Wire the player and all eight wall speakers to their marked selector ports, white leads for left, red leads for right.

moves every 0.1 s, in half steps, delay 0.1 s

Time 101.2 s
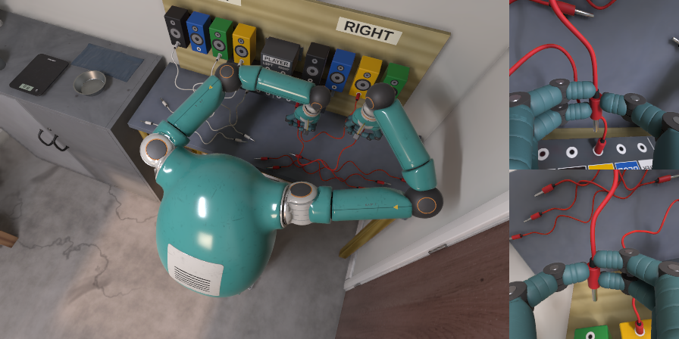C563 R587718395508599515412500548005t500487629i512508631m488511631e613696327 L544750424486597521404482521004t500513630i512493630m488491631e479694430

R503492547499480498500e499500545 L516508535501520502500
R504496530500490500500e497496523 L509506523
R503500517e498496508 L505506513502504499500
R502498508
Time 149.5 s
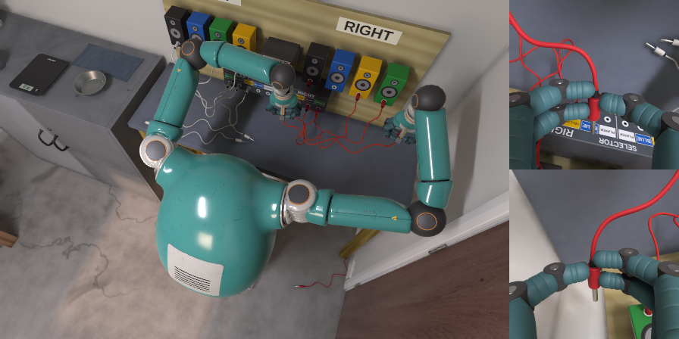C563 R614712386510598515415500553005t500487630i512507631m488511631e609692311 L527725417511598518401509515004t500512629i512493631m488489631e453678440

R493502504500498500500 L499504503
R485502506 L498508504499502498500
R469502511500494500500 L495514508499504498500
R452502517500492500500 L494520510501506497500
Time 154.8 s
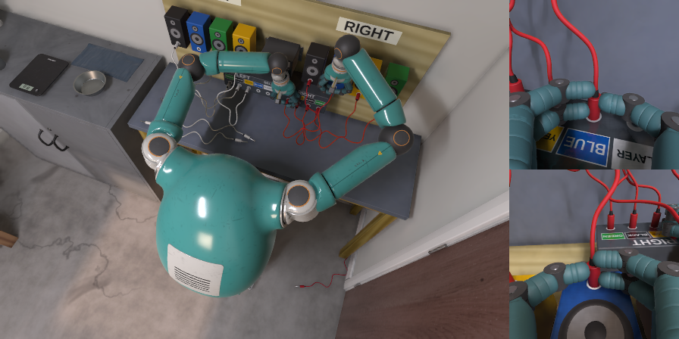C563 R570721439506599515406500534005t500488630i512507631m488511632e601690370 L534753452524597504408521533004t500512629i512493631m488489631e445704451

Rt500490501i500513500m500510499 Lt500510501i500487500m500490500
R499496498t500489502i500513500m500511500 L499496498t500511502i500487501m500490500
R500492496t500493501i500508501m500507501 L498492497t500507501i500492500
R498486492t500498499m500502500 L495484491t500502500i500497500m500498500
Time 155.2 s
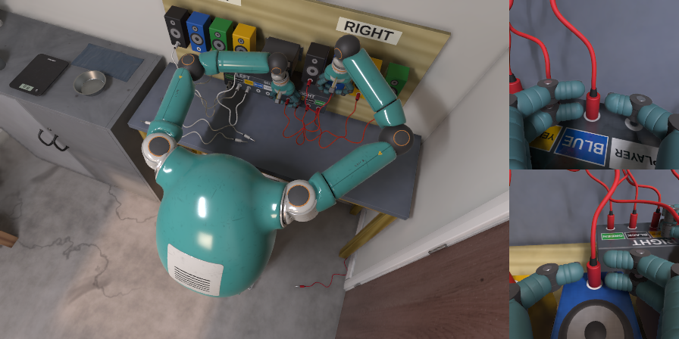C563 R570720439506599515406500534022t500480630i512518630m488519630e602690370 L533753452524597504408521533021t500520630i512482630m488481631e445703451

R494482485 L489478486
R487482475 L477472474
R482484466500502500500e503478477 L467470459e470474501
R472492456500506500500e503472470 L454470446e461470500
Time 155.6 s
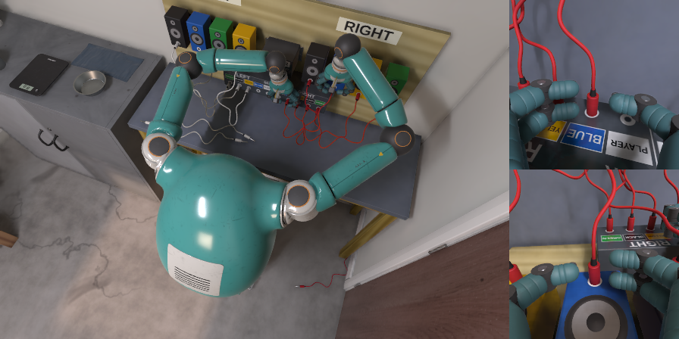C563 R569717436506599515406500534027t500478629i512521631m488521630e602689368 L531748449524597504408521533026t500522630i512479630m488479631e442701451

R462502448500510500500e505480474 L439470436e448474503
R449512446500516500500 L425470436498500501500e437476500
R439520448500524500500 L412474438495500503500
R431526450500532500500 L400476445491498505500
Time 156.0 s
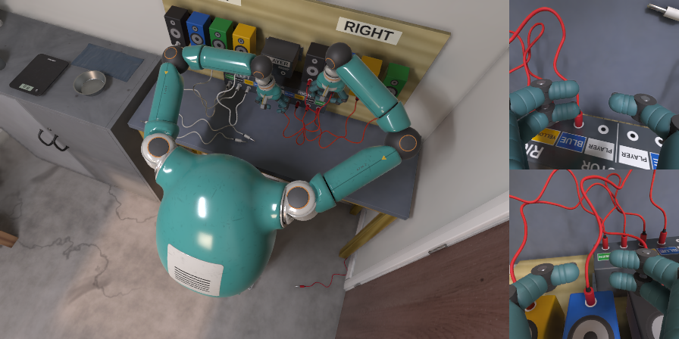C563 R560717425507599515409500541027t500478629i512521631m488521630e602684363 L518742436524597505408521533026t500522630i512479630m488479631e431695451

R425530456498538501500 L392480455488494507500
R423536464499540503500 L387486467485484509500
R423540472501540502500 L386490480485472514500e405488477
R421544477500540500500e459480548 L385496494487462517500e404486468
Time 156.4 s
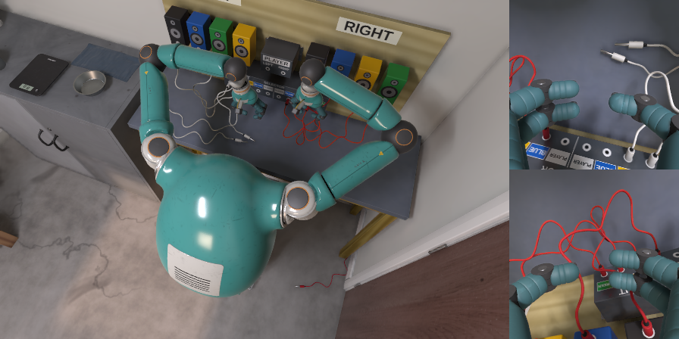C563 R544724416511598513423500564027t500478629i512521631m488521630e599682368 L494737426520598499406520526026t500522630i512479630m488479631e412692450

R420544482498540501500 L386502507490454518500e406492463
R420544487500542500500 L387506521494450517500e405496457
R420550491500542500500 L387512530498448520500
R422550498501540502500 L387518532501448521500
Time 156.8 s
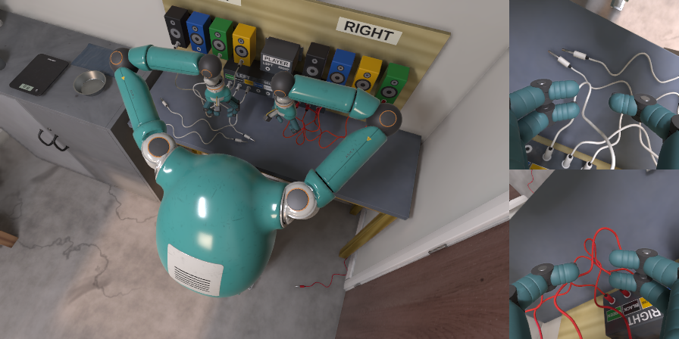C563 R527733411516598509446501584027t500478629i512521631m488521630e588678380 L469738427509600497401509493026t500522630i512479630m488479631e390690442

R423550499501540502500 L388524531502448520500
R423552504501540502500 L390528530504450519500
R425554507500540500500 L389532529504450519500
R426554512500540500500e427528553 L391538528501450518500
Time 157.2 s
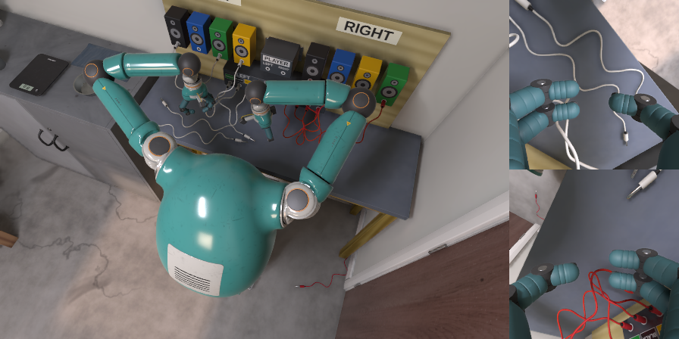C563 R510745411519598504474501596027t500478629i512521631m488521630e572678393 L444743435496600499411496455026t500522630i512479630m488479631e372693429

R428554515501540502500e427530546 L393544524501452518500
R431556520501538502500 L396548520505452516500
R434554525500536500500 L398550516507452512500
R442554528498530501500 L403554513510454508500
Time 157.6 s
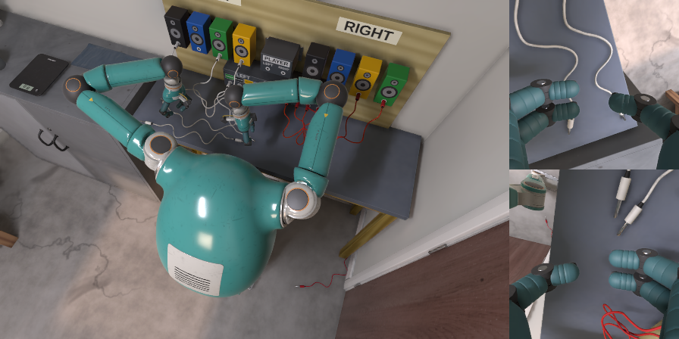C563 R494757415520598499504500600027t500478629i512521631m488521630e555684404 L420752440485599497435488425026t500522630i512479630m488479631e359694415

R450550530501524502500 L412556513513456506500
R460542531501516502500 L426552512515462502500e477496437
R469536530 L437546512517472501500e482498446
R480528526500502500500 L452538510515482498500
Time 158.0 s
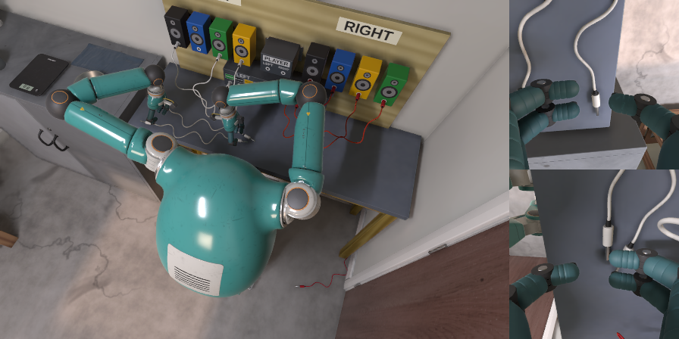C563 R483768421519598495522501597027t500478629i512521631m488521630e543692409 L400764444481598499464493407026t500522630i512479630m488479631e353693400

R487520522 L466528506511488498500
R493512516 L480518502
R499506510 L489510502
R500504504 L496504500502500499500
